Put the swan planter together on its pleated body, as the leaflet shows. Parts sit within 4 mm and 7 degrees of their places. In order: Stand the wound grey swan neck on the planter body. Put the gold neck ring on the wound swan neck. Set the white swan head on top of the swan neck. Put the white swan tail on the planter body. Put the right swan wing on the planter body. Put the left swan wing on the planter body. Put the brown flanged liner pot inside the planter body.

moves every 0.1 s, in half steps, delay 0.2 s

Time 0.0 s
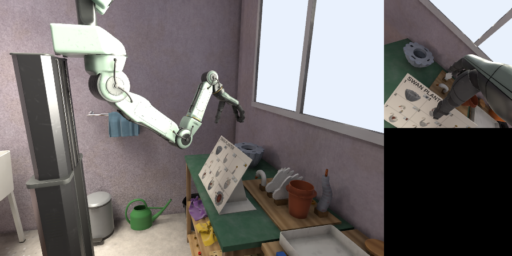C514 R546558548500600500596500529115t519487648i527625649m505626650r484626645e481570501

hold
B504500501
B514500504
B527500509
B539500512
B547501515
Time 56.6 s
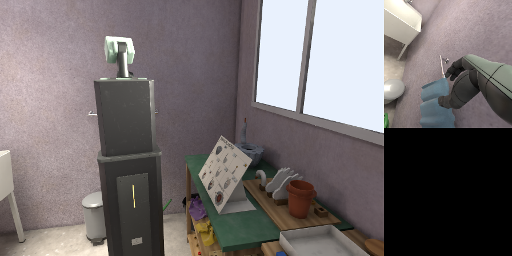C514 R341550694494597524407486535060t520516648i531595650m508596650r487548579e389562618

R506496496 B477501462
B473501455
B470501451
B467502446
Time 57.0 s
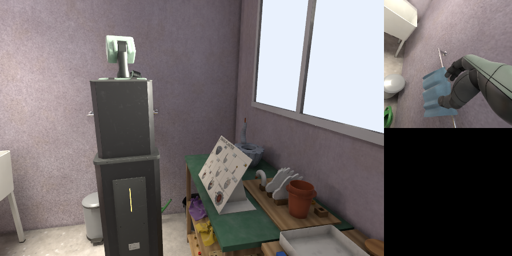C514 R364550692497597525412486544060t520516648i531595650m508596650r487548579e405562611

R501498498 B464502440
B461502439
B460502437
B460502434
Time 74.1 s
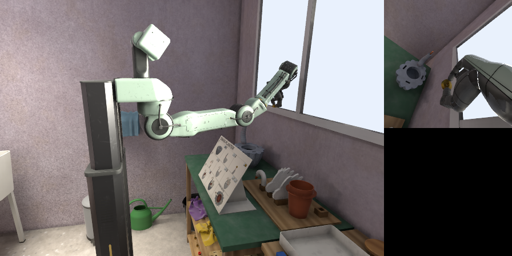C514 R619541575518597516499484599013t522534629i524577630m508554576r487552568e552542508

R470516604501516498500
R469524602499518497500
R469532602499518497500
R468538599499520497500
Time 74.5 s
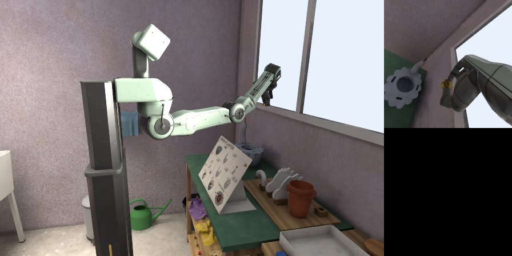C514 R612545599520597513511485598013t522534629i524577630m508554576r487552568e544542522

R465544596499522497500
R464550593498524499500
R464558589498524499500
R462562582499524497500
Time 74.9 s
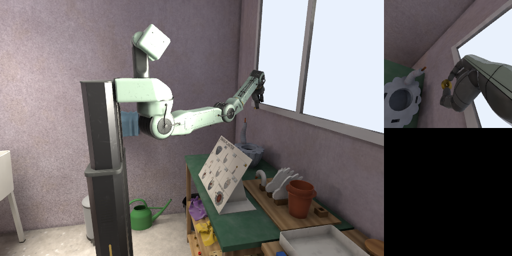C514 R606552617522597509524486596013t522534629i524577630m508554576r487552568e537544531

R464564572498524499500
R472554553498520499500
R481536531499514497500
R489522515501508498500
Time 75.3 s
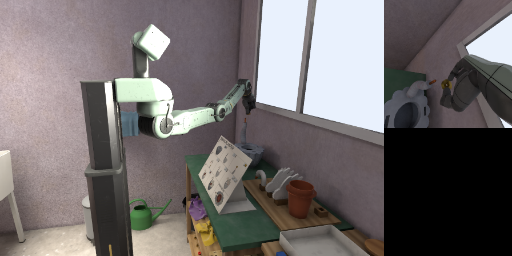C514 R597567635522597502543488590013t522534629i524577630m508554576r487552568e525546543

R497512507500506500500
R498508504
R498502504501500498500
hold
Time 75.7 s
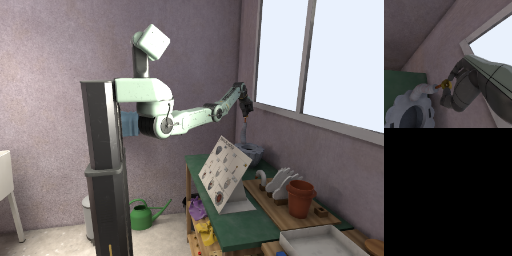C514 R595570638523597501547489588013t522534629i524577630m508554576r487552568e523547545

hold
hold
R498502499
R496502505
R495504507
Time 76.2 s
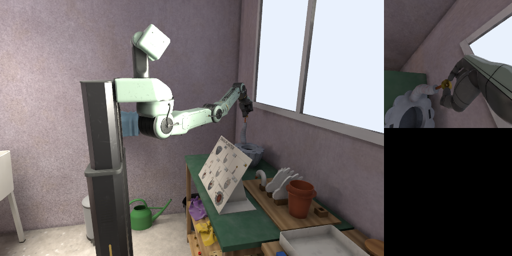C514 R595570638524597501547488588013t522534629i524577630m508554576r487552568e522548545

R497506503
R498510499
R500510500
R500510500
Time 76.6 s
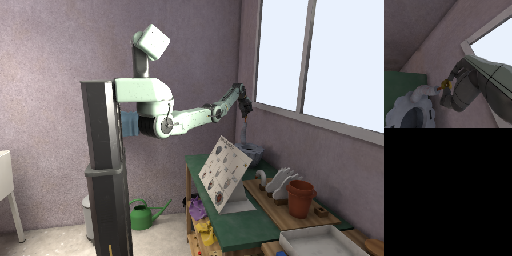C514 R594571639524597501547488588013t522534629i524577630m508554576r487552568e522548546

R500510500
R501510498
R501510498
R500510500
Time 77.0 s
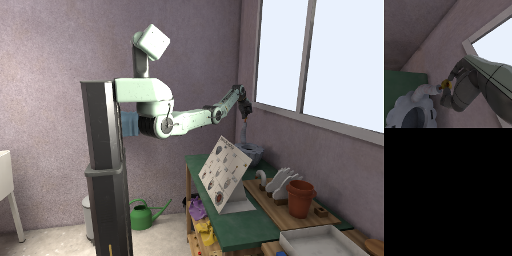C514 R594574639524597501547488588013t522534629i524577630m508554576r487552568e522550546

R500510500
R500510500
R500510500
R500510500
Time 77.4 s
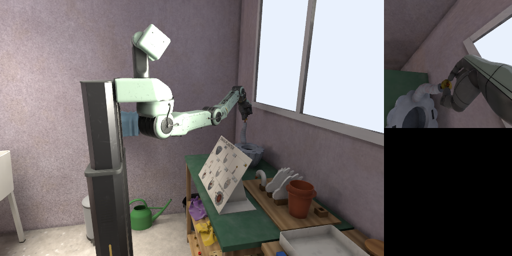C514 R594576639523597501547488588013t522534629i524577630m508554576r487552568e522552545

R500510500
R500510500
R500510500
R500510500
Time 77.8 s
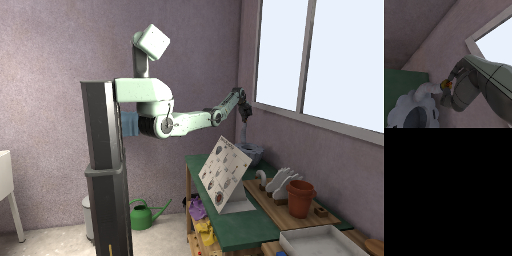C514 R595578639523597501547488588013t522534629i524577630m508554576r487552568e522554545

R500510500
R500508500
hold
hold
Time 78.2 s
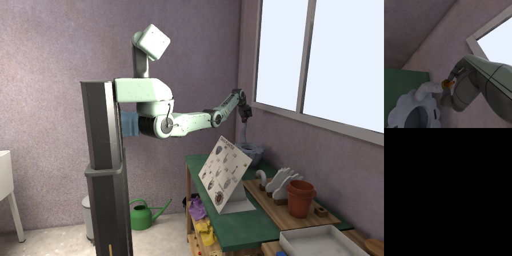C514 R595580639524597501547488588013t522534629i524578631m508554576r487552568e522555545

R500502500t500502499i500496499
Rt501500500i500499500
R500500500t500499500i500501500
R500496500
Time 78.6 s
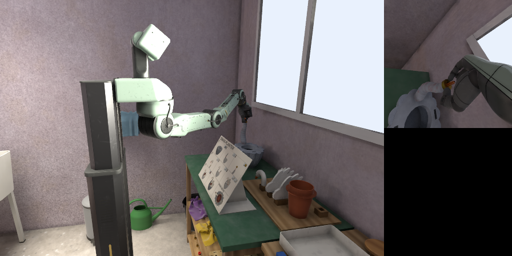C514 R595580639523597501547488588013t522534629i523578631m508554576r487552568e522556545

R500484500t500498500i500502500
R500470500t500498500
R500458500t500495500i499506500m500499503r500499502
R498454499t500492501i499508499m500499507r500497507
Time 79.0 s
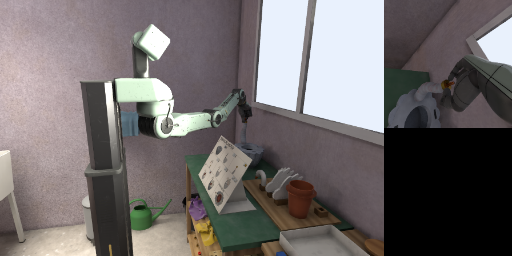C514 R595579639523597501547488588014t522533629i523579631m508554576r487552568e522555545

R498468499t500494500m500498509r500497508
Rm500499508r500498508
Ri500501500m500500506
Rm500501504r500500503
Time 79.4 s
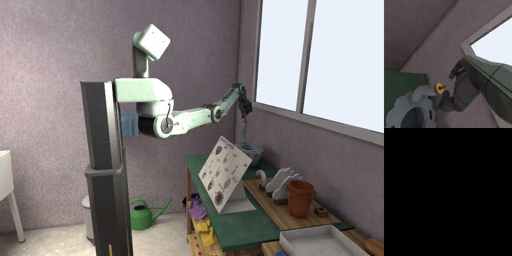C514 R594571639524597501547488588026t522525629i522587630m508552584r487549575e522548546

R501500498i500501501
Rt501498504i500504507m500500506
Rt501489515i501516517m499504525
Rt502475519i502528517m498529549
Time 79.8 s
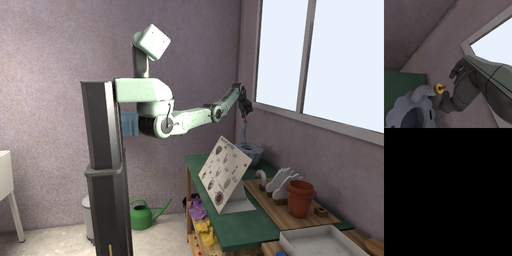C514 R594571639524597501547488588027t522524629i522588631m508552589r487549579e522548546

Rt500469513i505530509m500557550
Rt498476504i506515503m502565531r500500501
Rt496488499i506503500m502538509
Rt497496499i504502500m501520501
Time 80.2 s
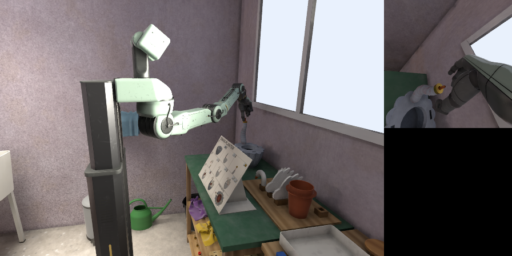C514 R594571639523597501547488588094t523495649i526622650m506594646r487549579e522548546

Rm500508500
hold
R500498500
R500494500
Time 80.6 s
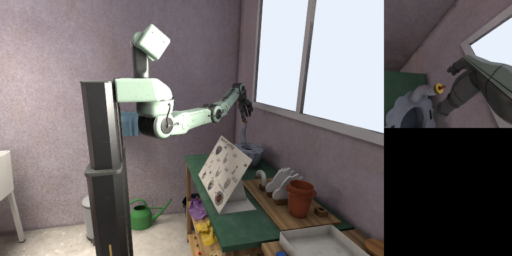C514 R594571639524597501547488588115t520487648i531623650m508625650r487549580e522548546

R500486500e500482500
R500476500e502472501
R500466500e500466500
R499462497e500462500
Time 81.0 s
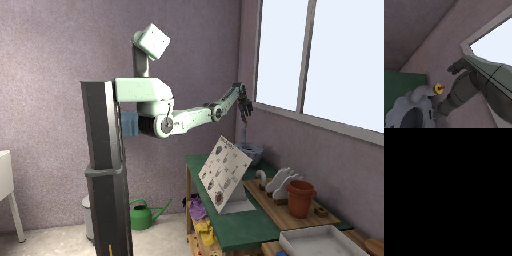C514 R595569639523597501547488588115t520487648i531623650m508626650r487549580e522544546

R501454498e500454500
R500448500e500446500
R498444499e500444500
R498446499e500448500
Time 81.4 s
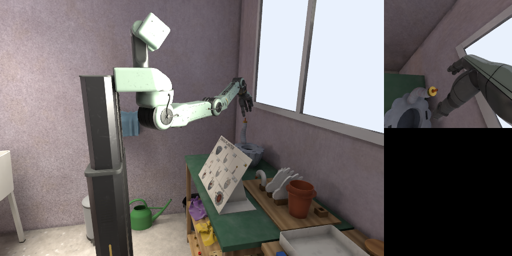C514 R595559639523597501547488588115t520487648i531623650m508626650r487549580e522534546

R500450500e500450500
R500454500e500452500
R501458498e500456500
R501458498e500456500
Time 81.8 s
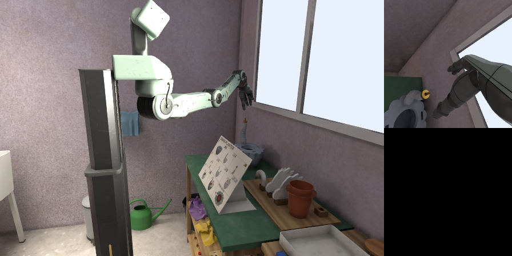C514 R594548639523597501547488588115t520487648i531623650m508626650r487549580e522523546

R500456500e500454500
R500454500e500454500
R498454499e500454500
R498456499e500456500
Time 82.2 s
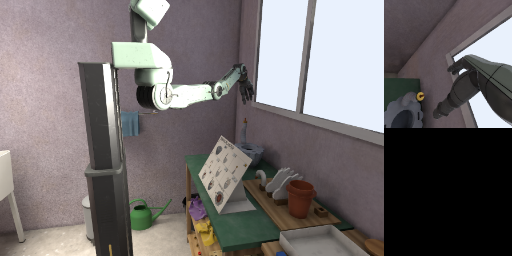C514 R595539639523597501547488588115t520487648i531623650m508626650r487549580e522516546

R500456500e500456500
R501454498e500452500
R501454498e500454500
R500454500e500454500
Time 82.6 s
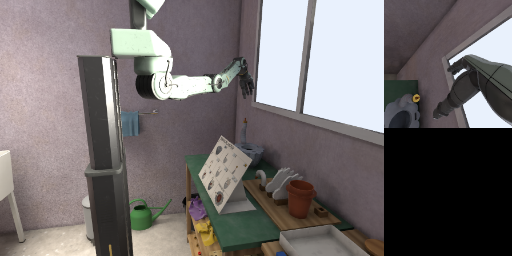C514 R594529639523597501547488588115t520487648i531623650m508626650r487549580e522506546

R500456500e500454500
R500456500e500454500
R500456500e500456500
R498454499e500456500
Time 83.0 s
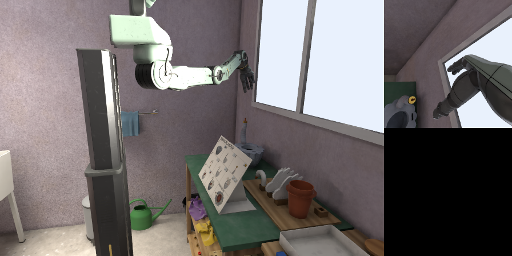C514 R595519639523597501547488588115t520487648i531623650m508626650r487549580e522496546

R499454497e500456500
R501460498e500458500
R500468500e500464500
R500476500e502474501
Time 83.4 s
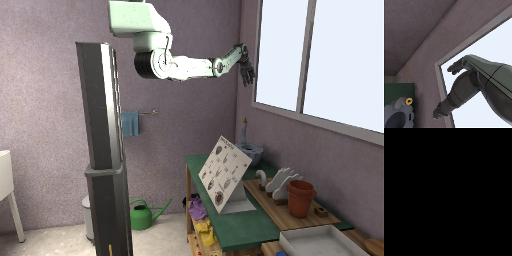C514 R594508639523597501547488588115t520487648i531623650m508626650r487549580e522484546

R500484500
hold
hold
hold
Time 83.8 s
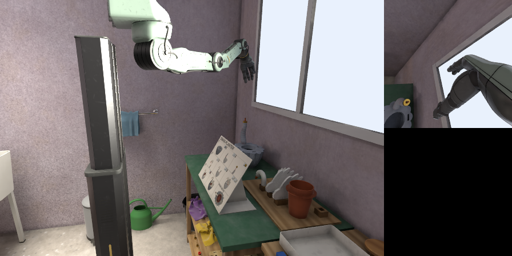C514 R594504639524597501547488588115t520487648i531623650m508626650r487549580e522480546

hold
R501508487504504502500t500507501i500497500m500497500
R501520477508510501500t500511501i500494500m500493500
R501528470509510499500t500512501i500492500m500491500
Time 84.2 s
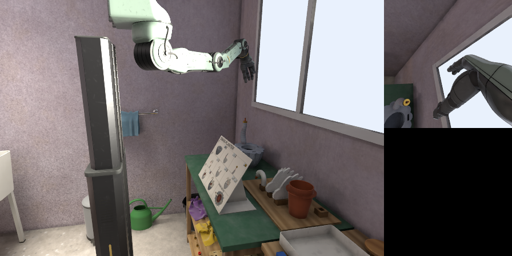C514 R594504638523597502548487587115t520489648i531622650m508625650r487549580e522483545

R501530466509512499500t500511500i500493499m500490500
R500536459511514500500t500511500i500492499m500490500
R500542452513516501500t500511500i500491500m500489500
R500546446513518499500t500511500i500490500m500489500
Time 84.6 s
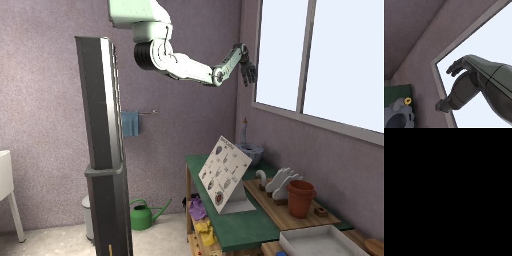C514 R595510632524597507554481582091t520503649i530612650m508614650r487549580e522499543

R500554437513520499500t500511500i500490500m500489500
R500562433515522500500t500509500i500490500m500489500
R500568426515524500500t500502500i500490500m500490500
R500570422515524500500t500501500i500495500m500495500
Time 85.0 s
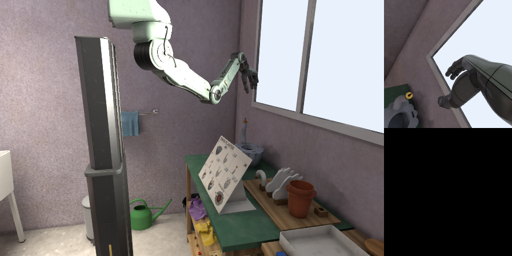C514 R595522618527595515566470569060t520518649i530598650m508598650r487549580e518527533

R500572420513524499500t500498500i500499500m500499500
R500572420513522501500t500507499i500497499m500497499r500500498
R500572420510520502500t499500500i500499500m500498500r500499500
R501574423508520501500t500501500i500499500r500499500
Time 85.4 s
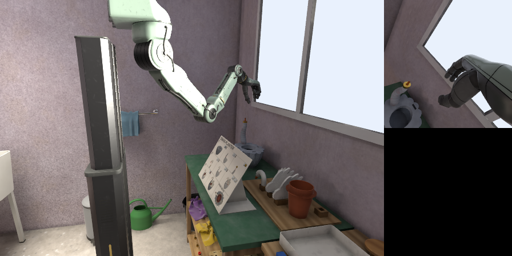C514 R595536604530593521576464554055t520519649i530593650m508593650r487549580e512543523

R501574423508520501500r500500501
R501574423507518503500
R500572422507516505500
R501572425506514507500
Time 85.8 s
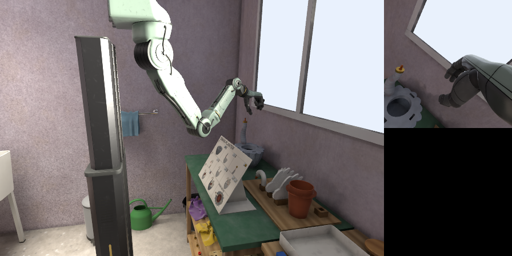C514 R595554584532592523584461538051t520521649i530591650m508591650r487548580e502561506

R502572427505514509500
R503574425505512509500
R501574425504510510500
R501574425502510512500
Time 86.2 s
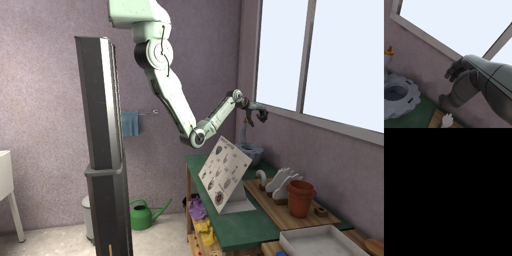C514 R595570568529592525589464527051t520521649i530591650m508591650r487548580e494569493

R502572427501510513500
R502574427502508516500
R504576428502506516500
R503576430501504518500
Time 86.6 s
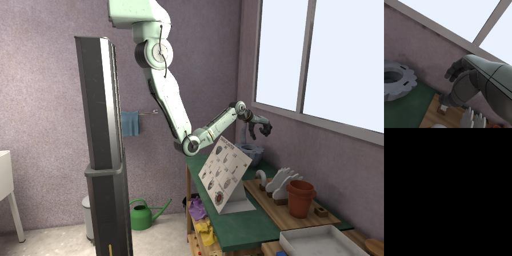C514 R595587552521594525594474520051t520521649i530591650m508591650r487548580e489574483

R504578432501504520500
R504578432500502522500
R502580436499500523500
R503576445499500523500
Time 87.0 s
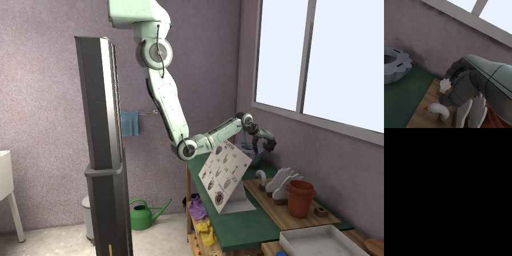C514 R595604536507596526598488518051t520521649i530591650m508591650r487548580e487575477

R503564460501500520500
R501546477499498513500
R500526489499498508500
R500508496
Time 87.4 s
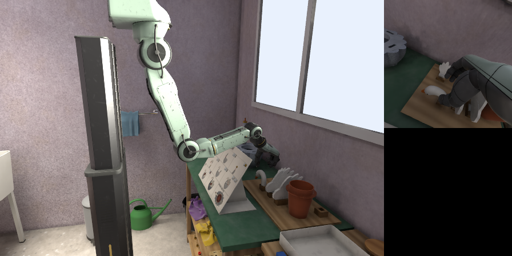C514 R595617528494596526598501518051t520521649i530591650m508591650r487548580e489575475

hold
R500500500
hold
hold
R500522506t500502500i500498500m500498500
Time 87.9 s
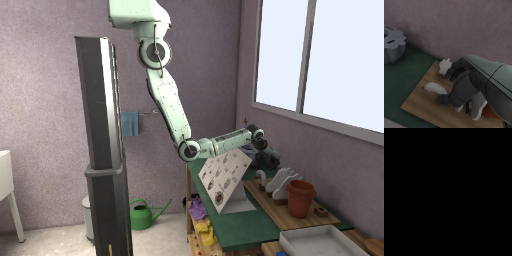C514 R595619527491596526598504519051t520521649i530591650m508591650r487548580e490574475

R502542512499502497500t500505500i500495500m500495500
R499546513m500495500
R498536510t500504500i500495500m500494500
R498522506t500504500i500495500m500494500
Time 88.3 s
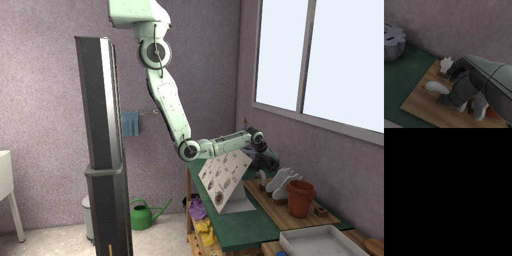C514 R595624528492596525598503519047t520523649i530589650m508589650r487548580e490574475

R499508502t500504500i500495500m500494500
Rt500504500i500495500m500494500
R500502500t500504500i500495500m500494500
Rt500505500i500495500m500494500
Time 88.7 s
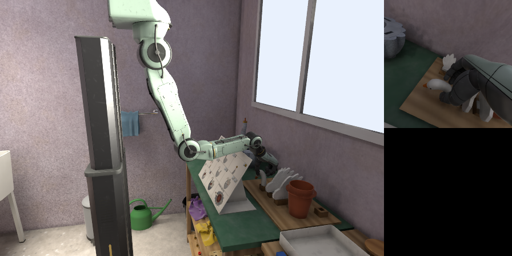C514 R595630529492596525598503518033t520528649i530582650m508580650r487548580e490575476

R499502502t499505500i500495500m500494500
Rt499505500i500495500m500499500
Rt500500499i500497500
Rt501510497i500496498m500494497r500500498
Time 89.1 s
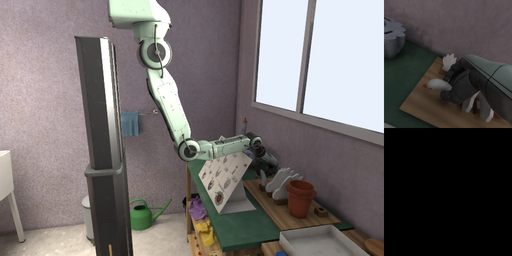C514 R595630529493596525598503518024t519532649i530576650m508574651r487548580e490574476

Rt502520495i499492497m500489496r500500496
Rt503527492i498489496m499486494
Rr500500496
R500490500i498488496r500500497
